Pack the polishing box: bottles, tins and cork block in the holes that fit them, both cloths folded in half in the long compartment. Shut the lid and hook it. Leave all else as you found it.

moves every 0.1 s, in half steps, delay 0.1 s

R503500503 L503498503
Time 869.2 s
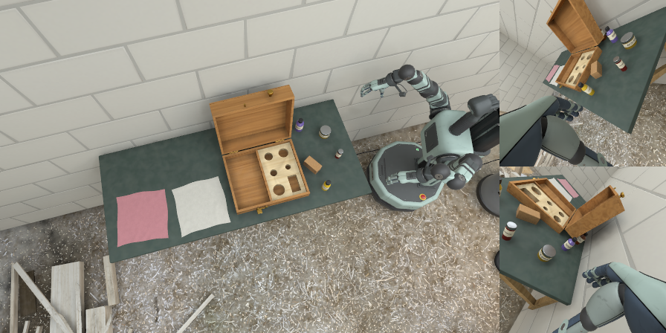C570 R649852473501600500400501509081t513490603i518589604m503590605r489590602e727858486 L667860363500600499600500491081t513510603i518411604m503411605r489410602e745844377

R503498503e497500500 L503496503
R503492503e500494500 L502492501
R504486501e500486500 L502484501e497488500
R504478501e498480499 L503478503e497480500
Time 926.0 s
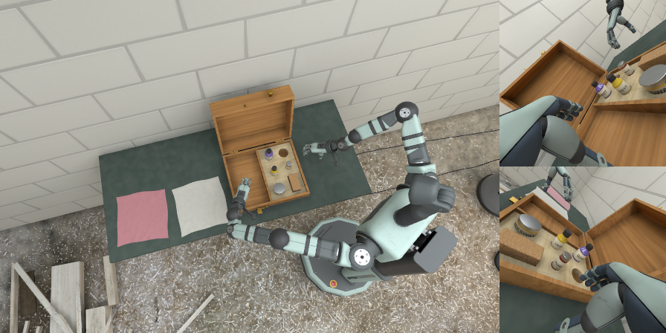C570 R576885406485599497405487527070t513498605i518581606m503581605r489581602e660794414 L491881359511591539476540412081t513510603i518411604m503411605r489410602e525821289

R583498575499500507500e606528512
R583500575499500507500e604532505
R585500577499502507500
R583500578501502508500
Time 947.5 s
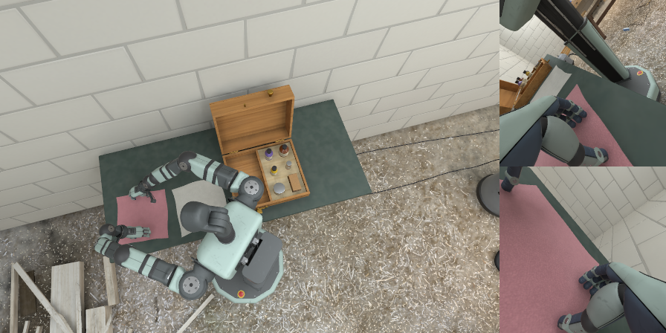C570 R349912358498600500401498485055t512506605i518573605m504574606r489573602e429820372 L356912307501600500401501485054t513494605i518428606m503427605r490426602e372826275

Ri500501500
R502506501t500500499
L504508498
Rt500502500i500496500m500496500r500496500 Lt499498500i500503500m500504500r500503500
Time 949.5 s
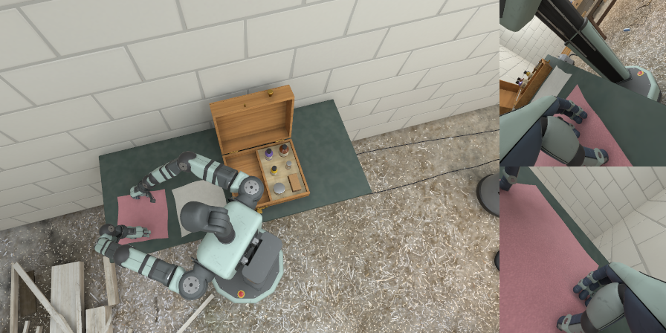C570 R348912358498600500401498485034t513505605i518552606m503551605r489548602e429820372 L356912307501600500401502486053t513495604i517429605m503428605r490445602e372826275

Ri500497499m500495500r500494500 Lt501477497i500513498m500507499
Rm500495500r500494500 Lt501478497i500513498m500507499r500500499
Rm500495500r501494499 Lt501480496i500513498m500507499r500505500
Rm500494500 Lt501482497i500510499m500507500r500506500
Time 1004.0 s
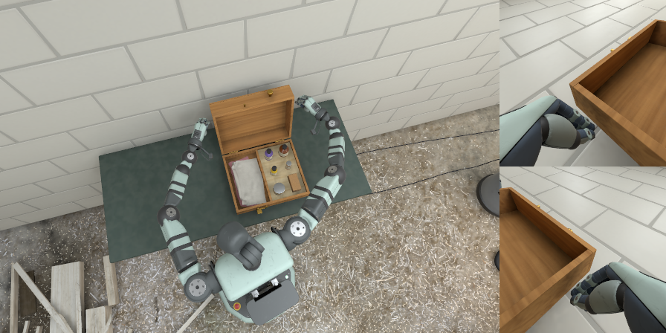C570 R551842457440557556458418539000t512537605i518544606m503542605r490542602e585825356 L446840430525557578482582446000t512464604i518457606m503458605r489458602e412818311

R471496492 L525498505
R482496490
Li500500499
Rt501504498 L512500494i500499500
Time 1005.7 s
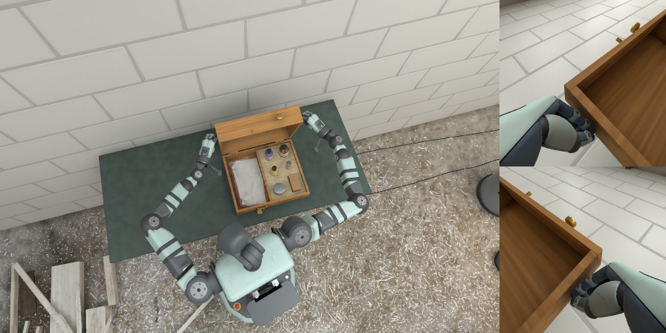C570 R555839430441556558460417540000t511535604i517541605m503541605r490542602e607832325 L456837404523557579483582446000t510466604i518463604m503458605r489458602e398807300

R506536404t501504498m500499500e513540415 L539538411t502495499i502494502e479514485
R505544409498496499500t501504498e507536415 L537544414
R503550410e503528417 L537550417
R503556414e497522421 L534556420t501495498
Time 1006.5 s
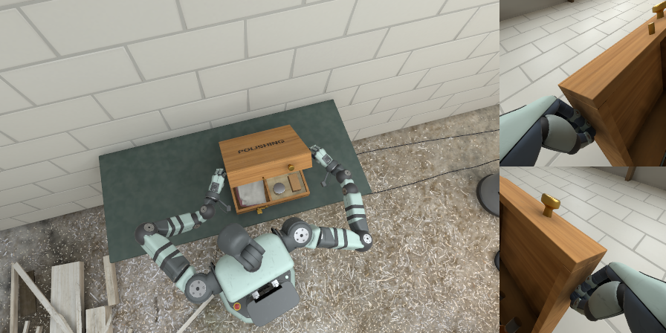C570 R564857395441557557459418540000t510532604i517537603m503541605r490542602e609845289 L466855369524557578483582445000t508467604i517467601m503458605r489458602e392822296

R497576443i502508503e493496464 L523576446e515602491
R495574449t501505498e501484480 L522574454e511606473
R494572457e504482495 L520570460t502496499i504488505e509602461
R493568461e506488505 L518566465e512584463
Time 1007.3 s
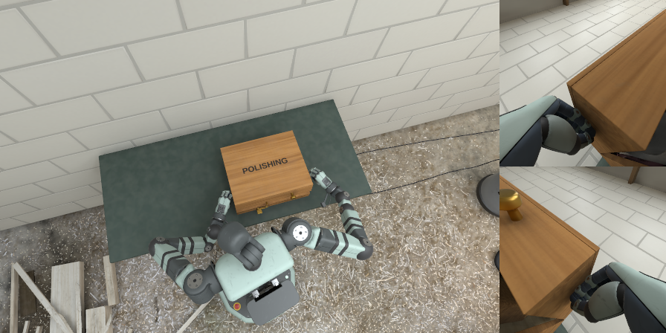C570 R568886379441557557459418540000t509532603i517535602m503541605r490542602e609843282 L470885353524558578483582445000t508467603i517467600m503458605r489458602e395857285

R487534481 L513532487
R487530481 L513528487t501497499
R484534485 L513532490
R482530488 L515528494
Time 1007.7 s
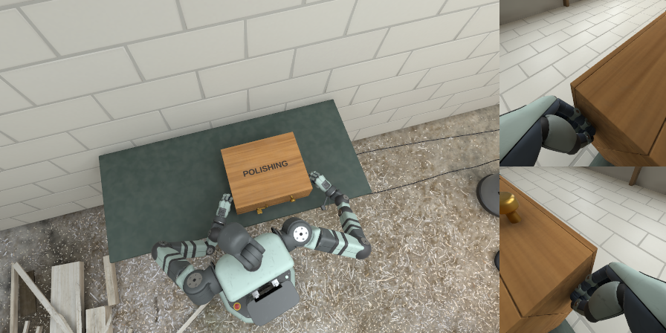C570 R569893377441557558458418539000t509532603i518537602m503541605r490542602e608847283 L470891351524557579483582446000t508466603i518465601m503457605r489458602e397862282

R482520490 L514518496
hold
Lt501497499
hold
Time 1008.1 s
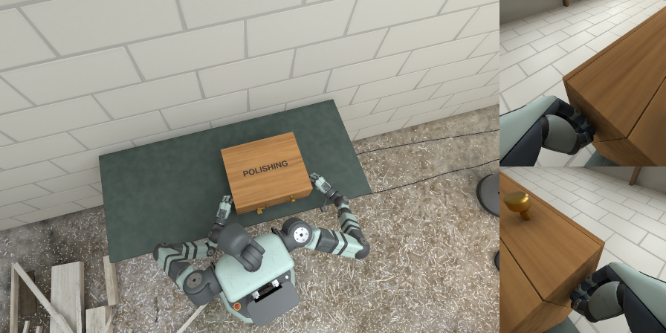C570 R569896376441557557459418539000t509532603i518537602m503541605r490542602e607848284 L470894350524557579483582446000t508466603i518465601m503457605r489458602e398864282

R487506494 L508506496
R508506499 L486506491
R533504504t501503499m500501500r500501500 L467506481496506502500
R555494499500496497500t500491502i502515505m500511502r499510502 L461502463489512507500i501497501
R563486479498490493500t499472502i501527503m499527502r499526502 L473502445480522512500i499501500
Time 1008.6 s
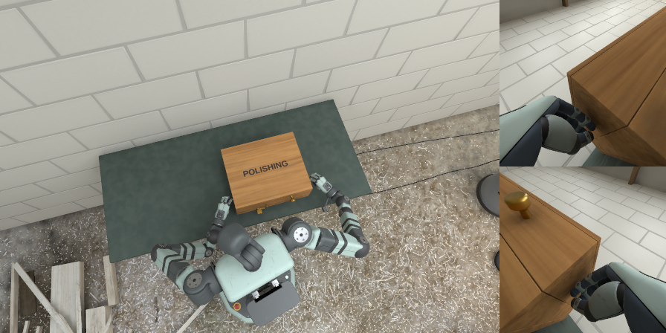C570 R572897377440557556459418539000t510534603i520545605m503542605r490542602e608849285 L467896349525558577482581445000t509465603i520457605m503457605r489458602e395862280

R558480444493480489500t500463501i499533500m500534500r500534500 L496506432471532517500
R547474417491472485500t501471499i499523498m500524499 L514508426465536521500i499502500
R540474409491470485500t501485498i498515497m501514498r501513498 L526510423462536521500t500497500i499502500
R534476417492472488500t501495499i498508498m500507499r500506498 L538512425462534521500
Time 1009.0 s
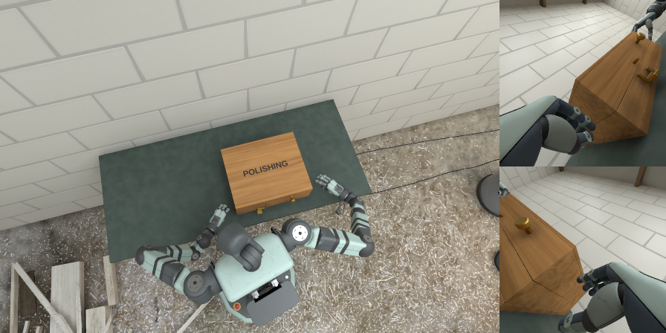C570 R584893367437564545448423537062t510501605i520577608m503574607r489575604e611838284 L465897335532575559460566437000t509465603i520458605m503457605r489458602e384845277

R527480435493478489500t501499500i499502499r500503499 L558516431463530524500e511442550
R518486453495484493500t501501500i499499499 L575518440464524525500i499501499
R509492476497490497500 L583518452470516524500
Rt501501500 L581516463477508522500
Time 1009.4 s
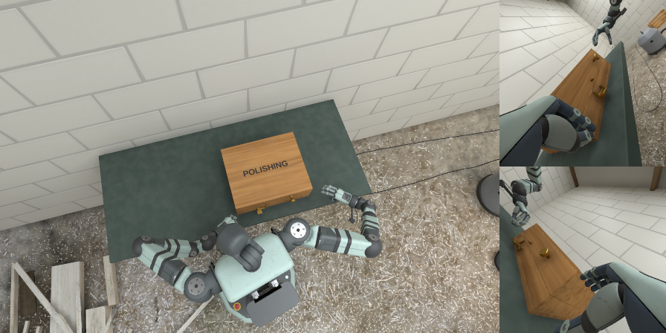C570 R590889352436570531437429531072t511496604i518581606m503581606r489581602e612827283 L477901320527592529437540433000t509465604i519459605m503457606r489458602e386834287

L567512475482504516500t500497499i499501500
L548508482488502511500i499502500
Rt501501500i500499500 L522504489
R497498495 L505500494
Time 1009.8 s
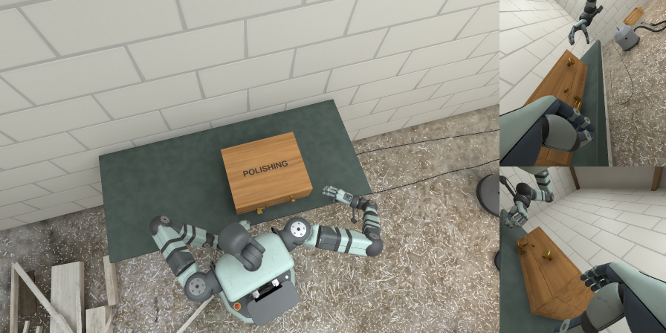C570 R590889352436571529436429530071t512497604i518581605m503581606r489581602e613826284 L491905313515598515430522432000t509465603i518459605m503457606r489458602e403829305

hold
hold
hold
L501500498499500502500
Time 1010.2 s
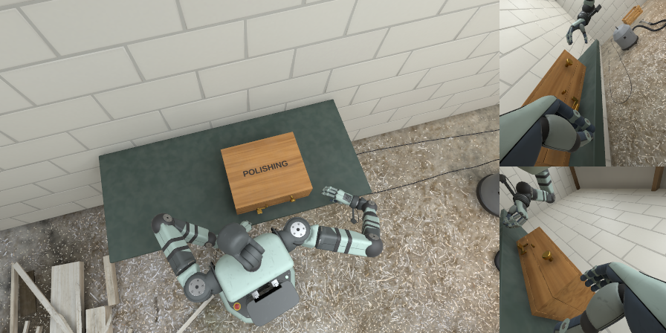C570 R590889351436571530436429530070t513498604i518580605m503581606r489581602e613826284 L491905313515598515430521432000t509465603i517459605m503457606r489458602e404828306

R500500500 L500500500
R502502501 L500500500
R502502501
L498500499t500496499
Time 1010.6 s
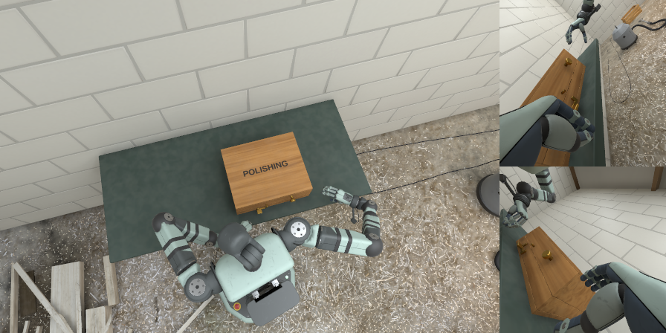C570 R590890352436570530436429530070t513498604i518580605m503581606r489581602e613826284 L492905313514598514430520432000t509465603i517459605m503457606r489458602e405827307

hold
R500498497
Lt500495499
Lt504496499i501494502m501500500
Lt522487494i503471503m500490504r499492503
Lt535477485i504445495m498452503r497469504
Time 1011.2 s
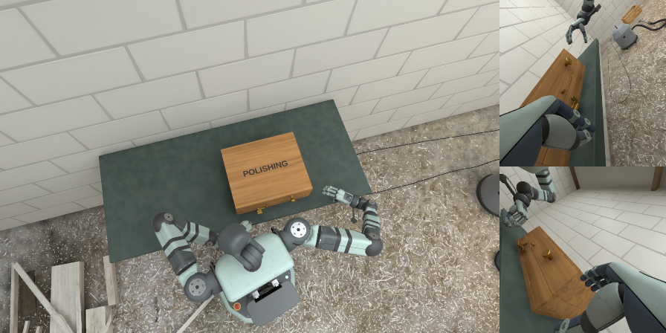C570 R591890352436571530436429530070t513498604i518580605m503581606r489581602e613827284 L492905313514598514430520432000t509464604i518458606m503456606r489458602e405827307

L500500497t534468473i504432477m500429489r496444495
Lt515464467i502448473m501433476r497436480
Lt505472472r499454477
Lt498483482m501486488
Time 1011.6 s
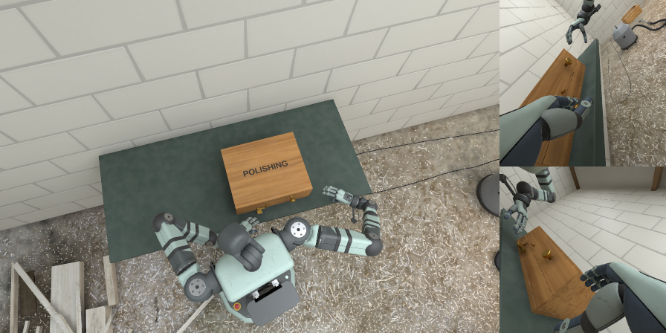C570 R591890352436571530436429530070t513498604i518580605m503581606r489581602e613827284 L492905313514598514430520432030t548431580i522390592m503387600r485403600e405827307

Lt498492491m500495494r500492492
Lt497497498r500496496
L492516501t499499500m500498498r500498498
L479540506t499499501
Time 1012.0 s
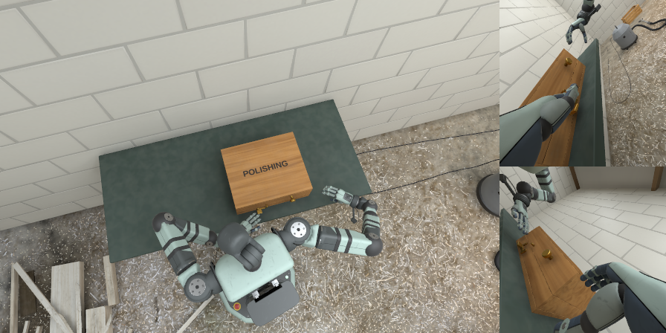C570 R591890352436571530436429530070t513498604i518580605m503581606r489581602e613827284 L492905313514598514430520432024t546414562i522382585m503372586r485379583e405827307

L470558509t500500502
L467564512t501499500
L481554513
L503538515
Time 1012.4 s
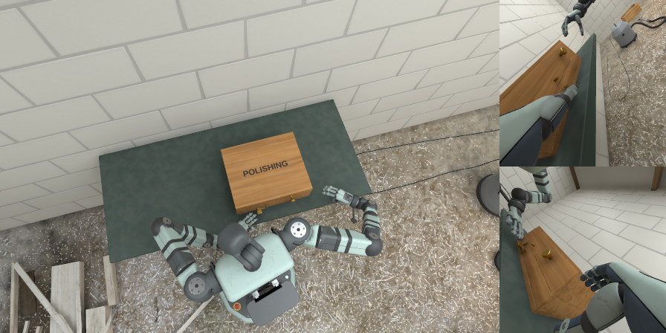C570 R591890352436571530436429530070t513498604i518580605m503581606r489581602e613827284 L487916316514598514430520432024t546413563i522382585m503371585r485379582e402835303

L523520513e519522508
L534508512
L529492508
L516476503i501498497
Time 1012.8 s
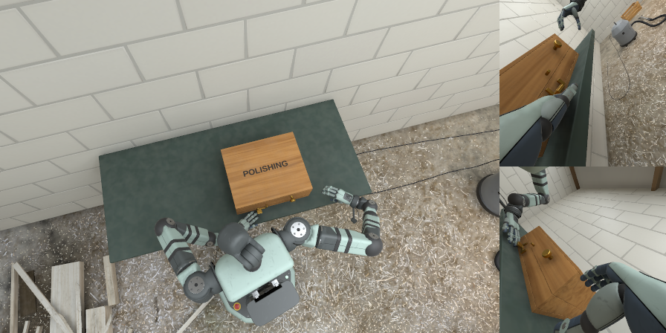C570 R591890352436571530436429530070t513498604i518580605m503581606r489581602e613827284 L490921319515598515430521432024t547413562i522382584m503371585r485379582e405840304

L504462501i501497496
L501454498501500498500i501497497
L504452501
L509454502i500498497m501496496
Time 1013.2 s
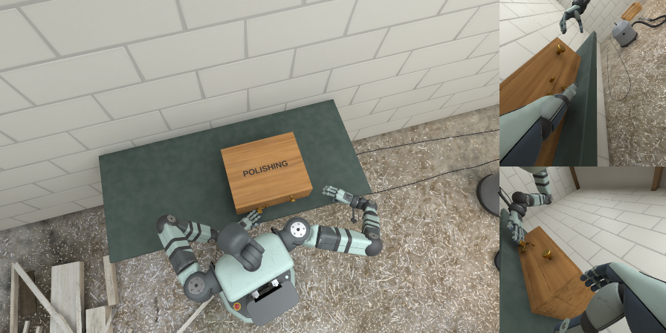C570 R590890352436571530436429530070t513498604i518580605m503581606r489581602e613827284 L492915320514598514430520432022t547413562i522381583m503375590r485379582e406835306

L516460503i500498498
L522468502i500500499
L525474505m502495494
L529478506i500501501m503493491
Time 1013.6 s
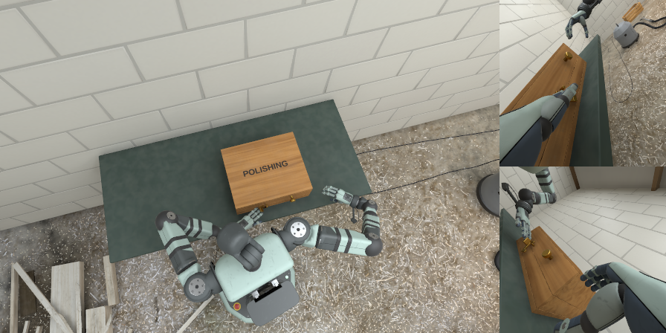C570 R591890352436571530436429530070t513498604i518580605m503581606r489581602e613827284 L495908320514598514430520431022t547413562i523379581m502377592r485379582e409827309

L522486505m504492491
L512492502
Lm504491489
Lm505491490
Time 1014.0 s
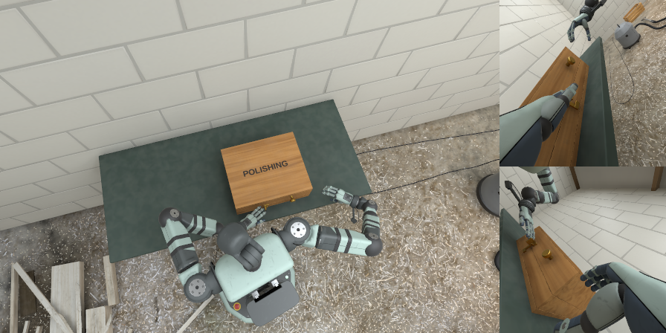C570 R591890352436571530436429530070t513498604i518580605m503581606r489581602e613827284 L498905321514598515430521431022t547413562i523380581m502376591r485379582e412825311

Lm505491489
L492500491m506491488
L475502477m506489486e465514479
L457506468m505492489
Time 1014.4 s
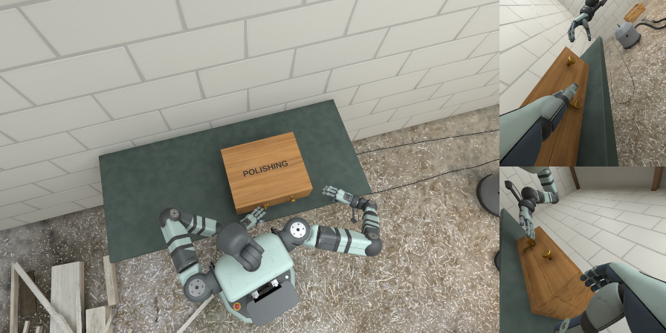C570 R591890352436571530436429530070t513498604i518580605m503581606r489581602e613827284 L497905321515598515431521431024t547413562i523380582m503372587r485379582e412825311

L445506466m500500501
L433506469m497506508
L420504471m497505506
L412500475m498503504
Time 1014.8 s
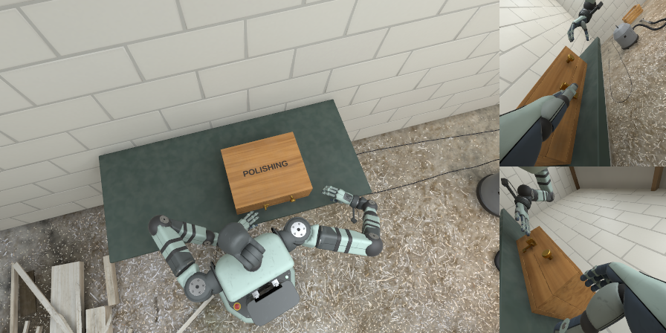C570 R591890352436570530436429530070t513498604i518580605m503581606r489581602e613827284 L487906315515598515430521432026t547413562i523380582m506368582r485379582e399828302

L406498480
L402494487m499501501
L403490493e447448413
L410486499e458446419
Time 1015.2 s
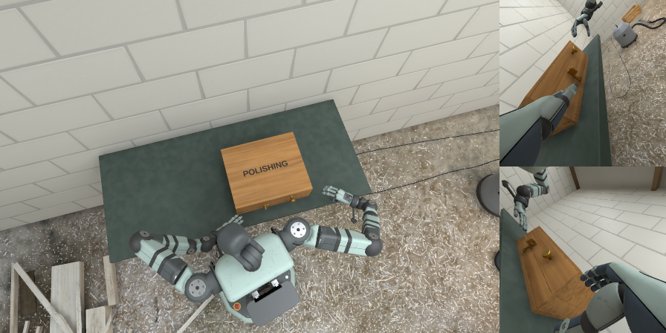C570 R591890352436571530436429530070t513498604i518580605m503581606r489581602e613827284 L467906312515598515430521432025t547413562i523380582m504371586r485379582e384823285

L419486501
L433488503
L449492502
L472496500
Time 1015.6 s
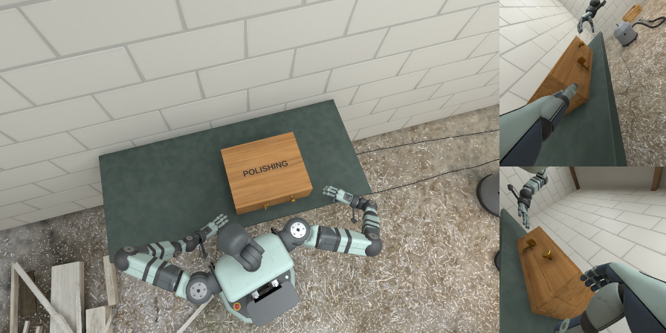C570 R591890352436571530436429530070t513498604i518580605m503581606r489581602e613827284 L450903312515598515430521432024t547413562i523380582m504372586r485379582e377813270

L490498500
hold
hold
hold
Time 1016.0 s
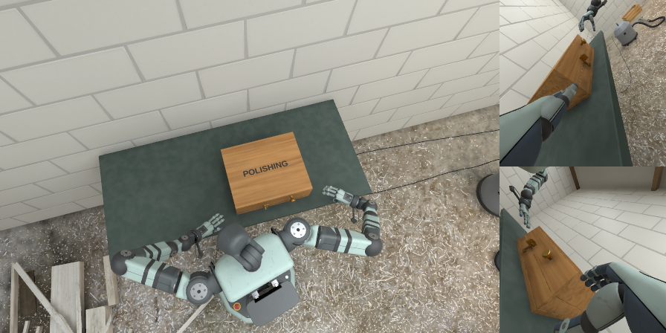C570 R591890352436571530436429530070t513498604i518580605m503581606r489581602e613827284 L446902313514598515430521432024t547413562i523380582m504371586r485379582e376811267

hold
hold
hold
hold
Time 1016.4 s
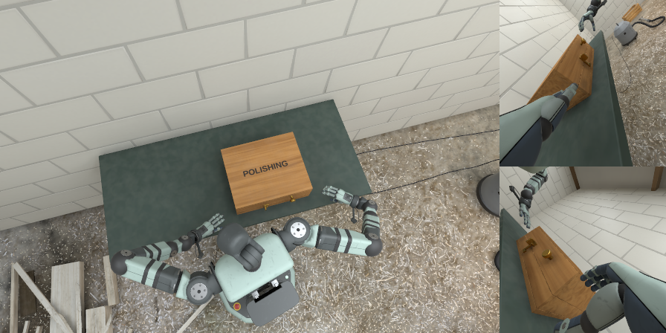C570 R591890352436571530436429530070t513498604i518580605m503581606r489581602e613827284 L446902313514598515430521432024t547413562i523380582m504371586r485379582e376811268

hold
hold
hold
hold
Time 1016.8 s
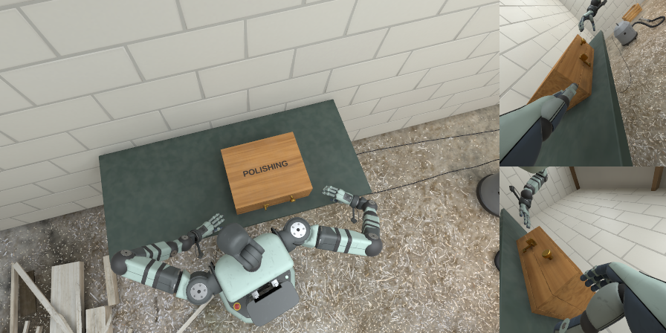C570 R591890352436571530436429530070t513498604i518580605m503581606r489581602e613827284 L446902313514598515430521432024t547413562i523380582m504371586r485379582e376811268

done
